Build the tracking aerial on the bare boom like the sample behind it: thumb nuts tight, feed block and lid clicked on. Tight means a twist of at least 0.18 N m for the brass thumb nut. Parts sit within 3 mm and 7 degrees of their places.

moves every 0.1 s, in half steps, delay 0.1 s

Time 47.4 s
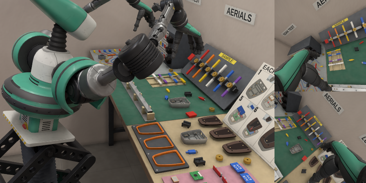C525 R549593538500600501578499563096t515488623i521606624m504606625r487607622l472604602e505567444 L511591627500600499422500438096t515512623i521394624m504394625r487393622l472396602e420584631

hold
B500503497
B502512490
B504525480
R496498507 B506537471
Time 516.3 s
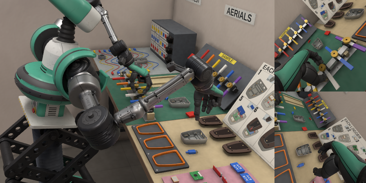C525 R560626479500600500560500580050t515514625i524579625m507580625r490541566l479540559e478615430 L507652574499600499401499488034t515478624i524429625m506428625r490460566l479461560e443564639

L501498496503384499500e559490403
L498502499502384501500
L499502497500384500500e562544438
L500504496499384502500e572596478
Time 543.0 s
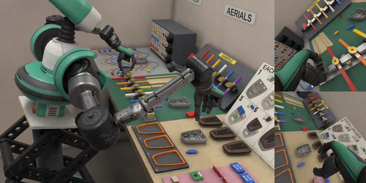C525 R560626478500600500560500580050t515514625i524579625m507580625r490541566l479540559e478615430 L489649636500600500404500472034t516480624i524431625m506431625r490458556l478458551e389601668

L500504500
hold
hold
hold
L502502501499500497500
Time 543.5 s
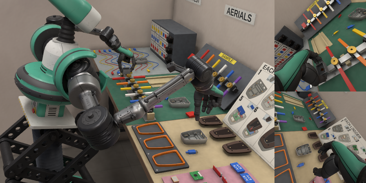C525 R560626478500600500560500580050t515514625i524579625m507580625r490541566l479540559e478615430 L489650635500600500404500472034t516480624i524431625m506431625r490458556l478458551e390601668

L502504501495500496500
L502506501
L502506501
L500506500
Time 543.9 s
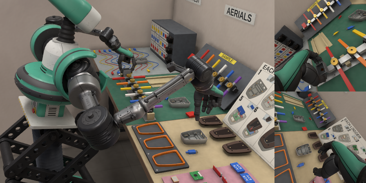C525 R560626479500600500560500580050t515514625i524579625m507580625r490541566l479540559e478615430 L490651635502600498404501472034t516480624i524431625m506431625r490458556l478458551e389602668

L500506500
L498508499
L500508500
L500508500
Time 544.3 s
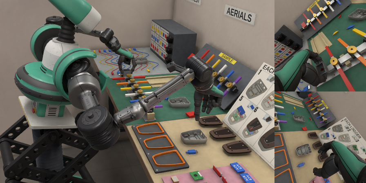C525 R560626478500600500560500580050t515514625i524579625m507580625r490541566l479540559e478615430 L490653635502600498404501472034t516480624i524431625m506431625r490458556l478458551e389602668

hold
L498502499
hold
hold
L500502500t501471492i498515496m500514495r500499500
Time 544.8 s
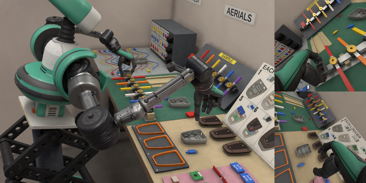C525 R560626478500600500560500580050t515514625i524579625m507580625r490541566l479540559e478615430 L490654635502600498404501472034t516480624i524431625m506431625r490458556l478458551e389603668

L500506500t502469491i498516495m500515494
L500512500
L500518500
L500520500
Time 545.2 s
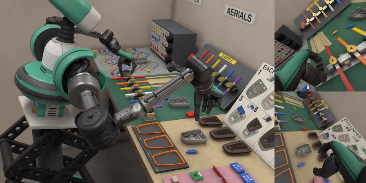C525 R560626478501600500560500580050t515514625i524579625m507580625r490541566l479540559e478615430 L490654635502600498404502472034t515480624i523432625m507431625r490457556l478458551e389603668

L497522501
L497524501t503467490i498514496
hold
hold
R504500523t500494500i500506500m500505500 L499510502t501483497i500508499m499508498
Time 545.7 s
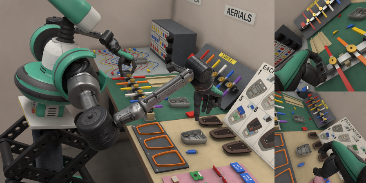C525 R560626478501600500560500580050t515514625i524579625m507580625r490541566l479540559e478615430 L490654635503600498404502472033t515480624i523431625m507431624r490457556l478458551e389603668

R506500545500502500500t500493500i500507500m500507500 L499498502t500501500i500501500m500501500
R508502574500510500500 L499498502i500500499m500500499
R508506591500516500500 Lt500502500i500499500m500499500
R506510601500520500500 Lt500501500i500498500m500498500
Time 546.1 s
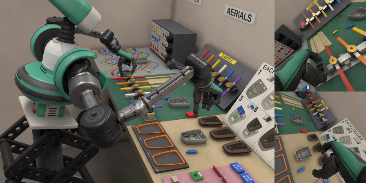C525 R561627487500600500562500578062t514508625i524585625m507586625r490541566l479540559e481613431 L490654635501600498404501472037t515482624i523430625m507430625r490457556l478458551e389603668

R507514605500520500500 L498496499t500502500i500498500m500498500
R511518607500522500500 L500480500t500507500i500491500m500491500r500502503l500502503
R511522607501522498500 L499460502t500505500r500503504l500501503
R509528604501522498500 L495438509t500502500r500502506l501502505
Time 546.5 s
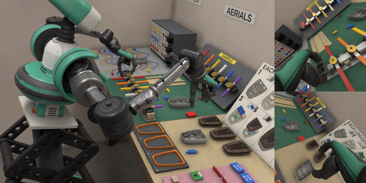C525 R563630509500600500573501568064t514508625i524586625m507587625r490541566l479540559e490608435 L490653635502600498404501472044t515485624i524426625m507426625r490457557l478458551e389603668

R508532602500522500500 L485426518
R507538599500522500500 L466428538l500500503
R508546597501520498500e563476554 L450442558r500500502l500500503
R506556590503520499500 L439456571r500500502l500500502
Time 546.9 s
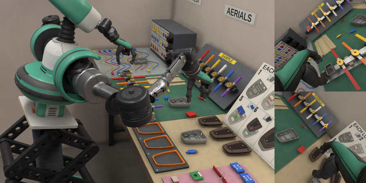C525 R565637531499600499583501556064t514508625i524586625m507587625r490541566l479540559e504603444 L486638640502600498404501472052t515487624i524420625m507420625r490459562l478460556e383602667

R507562578503520499500 L435466576501502503500r500500502
R505568555500518500500 L434476578r500500502l501500501
R504564534501512498500 L434480578
R503550514501506498500 L433484579l500501501e448530469
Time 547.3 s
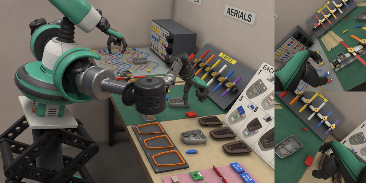C525 R566650548499600500590501544064t514508625i524586625m507587625r490541566l479540559e514601456 L473631656501600499404501473052t515487624i524420625m507419625r490460565l478460559e368606661

R500534504e504504506 L431486579e459532472
R498518499 L433488579501500503500e466526476
R500502500 L433490579e473518477
L431496579e479516481
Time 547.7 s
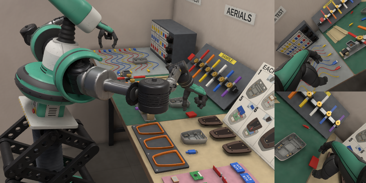C525 R567657550500600500591500541064t514508625i524586625m507587625r490541566l479540559e516602458 L459627673501600499404501473052t515487624i524420625m507419625r490460566l478461560e358613655

L434494578502500501500e481514482
L441498572e489508489
L449496562e494504493
L459500546
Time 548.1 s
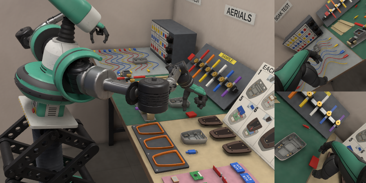C525 R567658550500600500591500541064t514508625i524586625m507587625r490541566l479540559e516602458 L445626689501600499404500473052t515487624i524420625m507419625r490460566l478461560e354615651

L473498532
L485500516
L496500505
hold
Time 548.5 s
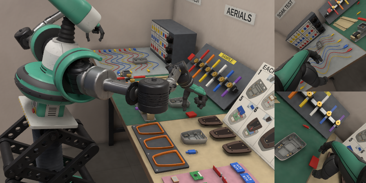C525 R567658550500600500591500541064t514508625i524586625m507587625r490541566l479540559e516602458 L438626697500600499404500473052t515487624i524420625m507419625r490460566l478461560e353616650

hold
R498510499t501503500i500497500m500497500
R496520499t501505500i500495500m500495500
R498526499i500495500m500495500
R500524500502500501500t500504500i500495500m500495500
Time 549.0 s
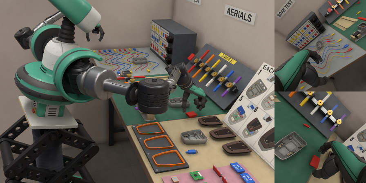C525 R566660550500600500591500542059t515510625i524583625m507584625r490541566l479540559e516603458 L438626697500600500404500473052t515487624i524420625m507419625r490460566l478461560e353616650

R500522500t500504500i500495500m500495500
R501516498i500495500m500495500
R500510500t500504500i500495500m500495500
Rt500504500i500495500m500495500
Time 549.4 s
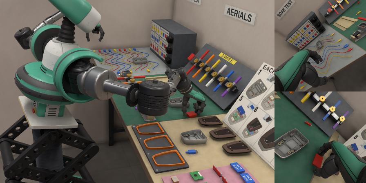C525 R566665550500600501591500542048t515515625i524577625m507578625r490541566l479540559e516604458 L439626697500600500404500473052t515487624i524420625m507419625r490460566l478461560e353616650

R498502499t500504500i500495500m500495500
Rt500504500i500495500m500495500
Rt500505500i500495500m500495500
Rt500501500i500499500m500499500
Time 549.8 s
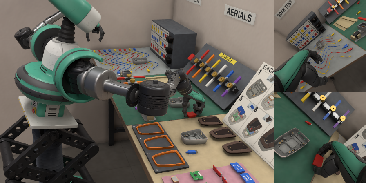C525 R566665550500600501591500542038t515518625i524571625m507572626r490541566l479540559e516604458 L439626697500600500404500473052t515487624i524420625m507419625r490460566l478461560e353616650

Rt500511498i499496499m500496498r500500499l500500499
Rt501521495i499491498m499491497r500500497l500500497
R500496500t502527493i499488497m499488496
R500480500t502525493m499488496r500500497
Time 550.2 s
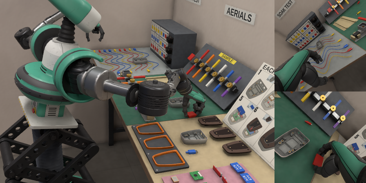C525 R566665550500600501591500542035t515521624i523570625m506571625r490541564l479540557e516604458 L439626697500600500404500473052t515487624i524420625m507419625r490460566l478461560e353616650

R497462503t502526492i499486496m500486495r500500497l501501498
R481452521t502526493l501501498
R465448542r500501497l501501498
R449454562500502500500l500500498e523474541
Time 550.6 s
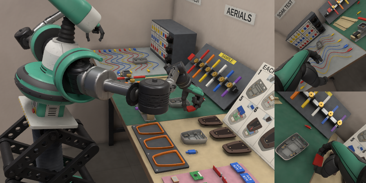C525 R564658553500600501591500541034t515521624i524570625m507570625r490541560l479540555e516603459 L439626696500600500404500473052t515487624i524420625m507419625r490460566l478461560e353616650

R438464573500504500500e528470556
R432472577499506502500r500501497l500500498
R431476579499506502500
R431480579499504502500
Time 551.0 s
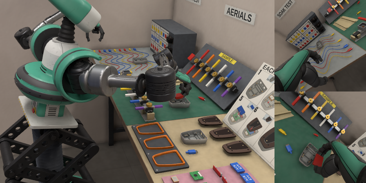C525 R550650568499600501592500538034t515521624i524569625m507570625r490542557l478541552e522598470 L439626697500600500404500473052t515487624i524420625m507419625r490460566l478461560e353616650

R431484581499504502500t503527493r500501499l500501499e522478588
R431486581499504502500e516474592
R431486581500504500500
R429488580502506501500
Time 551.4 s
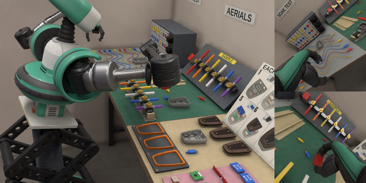C525 R535647585498600500593501536034t515521624i524570625m507570625r490543556l478542551e527593488 L439627697500600500404500473052t515487624i524420625m507419625r490460566l478461560e353616650

R429488580
R429490580501504503500e488486605
R431492581499504502500e480484604
R431492581500506500500e475492600
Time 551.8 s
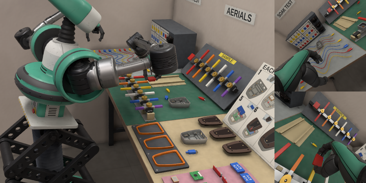C525 R520645602497600501595502532034t515521624i524570625m507570625r490543556l478542551e526590510 L439627697500600500404500473052t515487624i524420625m507419625r490460566l478461560e354616651

R431492581502506501500e467496599
R429496580e459496596
R431494581502504501500
R432496577502504501500
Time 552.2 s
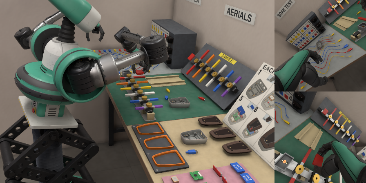C525 R505644620497600501596503529034t515521624i524570625m507570625r490543556l478542551e519589531 L439626697500600500404500473052t515487624i524420625m507419625r490460566l478461560e353616650

R435498574502504501500
R444500562
R456504547
R475510527e474504529
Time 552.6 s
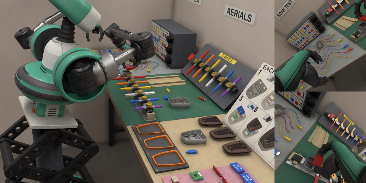C525 R492644634496600501596503526034t516521624i524570625m507570625r490543556l478542551e508590548 L438627697500600500404500473052t515487624i524420625m507419625r490460566l478461560e353616650

R492516510e489500511
R500512500e499502502
hold
hold
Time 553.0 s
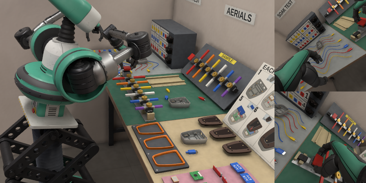C525 R490646637496600502596503526034t516521624i524570625m507570625r490543556l478542551e505591552 L439626697500600500404500473052t515487624i524420625m507419625r490460566l478461560e353616650

R500498500500502500500
hold
hold
hold
R501502498501502498500
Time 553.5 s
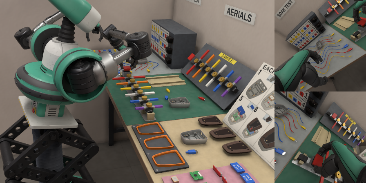C525 R490646637496600502597503525034t516521624i524570625m507570625r490543556l478542551e505591552 L439626697500600500404500473052t515487624i524420625m507419625r490460566l478461560e353616650

R499504497
R496506499501502498500
R498508499t504527493i498486497m499487496e500514504
R500506500e503522503
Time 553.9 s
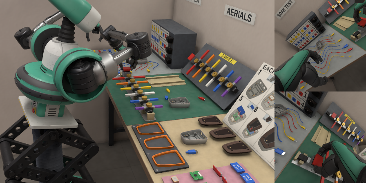C525 R490647636497600502597502524034t516521624i524570625m507570625r490543556l478542551e504591552 L439626697500600500404500473052t515487624i524420625m507419625r490460566l478461560e353616650

R500504500e504520501
R500504500
hold
R500504500
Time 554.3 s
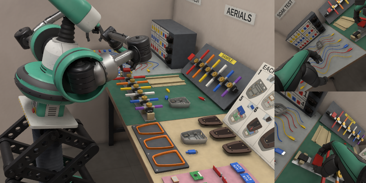C525 R490648637497600502597502524034t517521625i524570626m507570625r490543556l478542551e505595553 L439626697500600500404500473052t515487624i524420625m507419625r490460566l478461560e353616650

hold
R500504500
Rt501527492i498486496
hold
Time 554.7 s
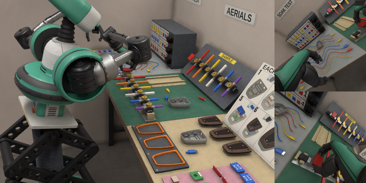C525 R490649636497600502597502524034t517521624i524570626m507570625r490543556l478542551e505595553 L438626697500600500404500473052t515487624i524420625m507419625r490460566l478461560e353616650

hold
R500504500t503531490i498484495m499485494
R500508500t503532490
R500512500
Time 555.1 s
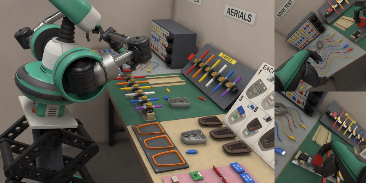C525 R490649637497600502597502524034t516521624i523569625m506570625r490543556l478542551e505596553 L438626697500600500404500473052t515487624i524420625m507419625r490460566l478461560e353616650

R500516500
R500520500
R500522500
R500522500497500501500
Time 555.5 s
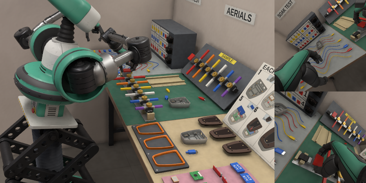C525 R490650637498600503597501524034t515520624i523569625m506569624r490543556l478542551e505596553 L438626696500600500404500473052t515487624i524420625m507419625r490460566l478461560e353616650

hold
hold
R498524499t503538487i498483495m499483494 L501500503
R498528499t503539486i498482495
R498530499
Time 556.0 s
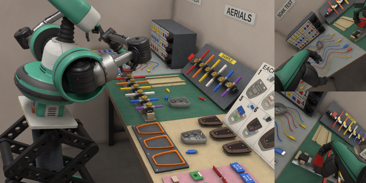C525 R490650637498600503597501524034t515520624i523568625m506569624r490543556l478542551e505596553 L438626696500600500404500473052t515487624i524420625m507419625r490460566l478461560e353616650

R501532498
R501534498t504539486
hold
R500536500
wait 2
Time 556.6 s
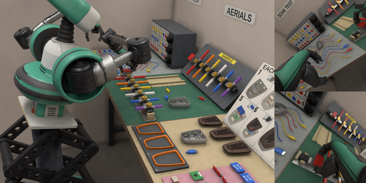C525 R490651637498600503597501524033t515520624i523568625m506569624r490543556l478542551e505597553 L438626696500600500404500473052t515487624i524420625m507419625r490460566l478461560e353616650

hold
R499518497t502521495i499491498m500491498
R499502497t501500500i500499500m500499500
R500502500t500499500i500501500m500501500
Rt500499500i500501500
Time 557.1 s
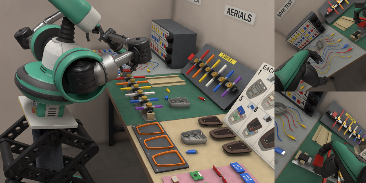C525 R490650637498600502597502524036t515518624i523569625m506569624r490543556l478542551e505597553 L438627697500600500404500473052t515487624i524420625m507419625r490460566l478461560e353616650

Rt500499500i500502500m500502500
R499498497t500499500i500503500m500502500
R500482500t500493500i500510500m500510501r500499502l501498502
R506462502t500490500i500514500m500517501r500498506l501497503
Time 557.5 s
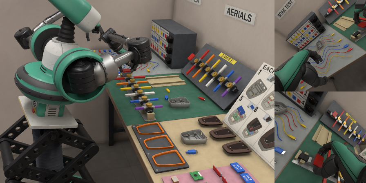C525 R490650636497600502597502524041t515516624i523572625m506572624r490543556l478542551e505597553 L438626697500600500404500473052t515487624i524420625m507419625r490460566l478461560e353616650

R528446504t500492500m500512501l500498505
R556442504t500497500i501505500m500505500
R581450497r500500502l500500503
R593460486r500500502e529480464
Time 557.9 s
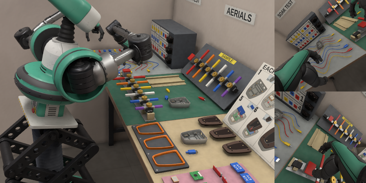C525 R498639637497600502597502524062t515508624i524585625m506586625r490541562l478539556e506593551 L438626697500600500404500473052t515487624i524420625m507419625r490460566l478461560e353616650

R596466466498500499500r500500502l501500502e536478450
R591472447r500500502
R580478430r500500502l501500502
R568484417
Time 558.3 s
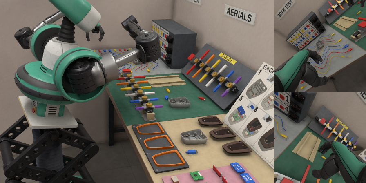C525 R518632629498600501597502524062t515508624i524585625m506586625r490541565l479539558e514589541 L438626697500600500404500473052t515487624i524420625m507419625r490460566l478461560e353616650

R559486407l500500501
R550488402e537494403
R539490397498500499500e530496400
R531492396e521498399
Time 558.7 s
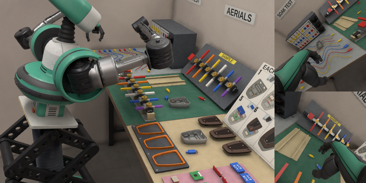C525 R530629609498600502597501524062t515508624i524585625m506586625r490541566l479539560e524589521 L438626697500600500404500473052t515487624i524420625m507419625r490460566l478461560e353616650

R527492395
R524494392
R519496389
R516496391498500499500e489510393
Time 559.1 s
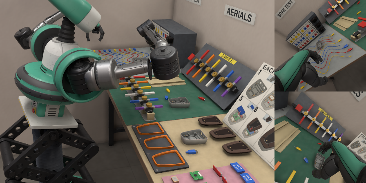C525 R536628586499600501597501524062t515508624i524585625m506586625r490541566l479539560e527590498 L438626697500600500404500473052t515487624i524420625m507419625r490460566l478461560e353616650

R514496392e480508396
R512496391e470510392
R510498390497500501500
R512496391
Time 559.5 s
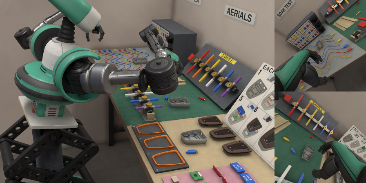C525 R538627563500600501597500524062t515508624i524585625m506586625r490541566l479539560e523592474 L438627697500600500404500473052t515487624i524420625m507419625r490460566l478461560e353616650

R512496391
R512498391
R514500402
R515500416
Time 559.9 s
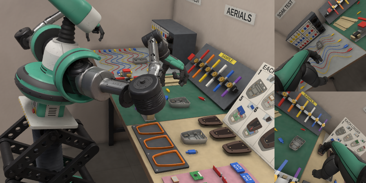C525 R541627539500600500597500524062t515508624i524585625m506586625r490541566l479539560e511599452 L438626697500600500404500473052t515487624i524420625m507419625r490460566l478461560e353616650

R515500437498500499500
R515498456
R509498478
hold
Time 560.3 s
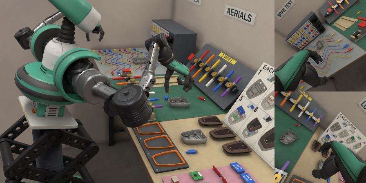C525 R544627527500600500597500524062t515508624i524585625m506586625r490541566l479539560e501603442 L438626697500600500404500473052t515487624i524420625m507419625r490460566l478461560e353616650

hold
hold
hold
hold
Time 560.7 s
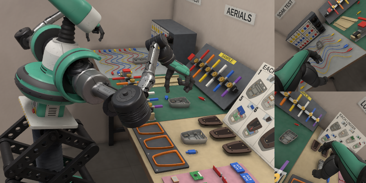C525 R544627527500600500597500524062t515508624i524585625m506586625r490541566l479539560e500603441 L438626697500600500404500473052t515487624i524420625m507419625r490460566l478461560e353616650

R500500500
hold
hold
hold
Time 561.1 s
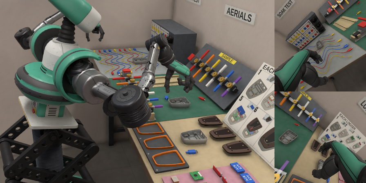C525 R544627527500600500597500524062t515508624i524585625m506586625r490541566l479539560e500603441 L438626697500600500404500473052t515487624i524420625m507419625r490460566l478461560e353616650

hold
